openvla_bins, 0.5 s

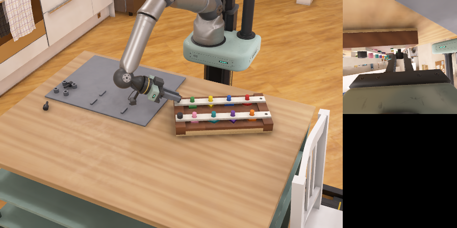R 18 -68 1781, 87 28 41, -18 -59 79, 20. Camera 1098, -1 -80 -60

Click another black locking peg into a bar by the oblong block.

128 138 136 128 128 128 1
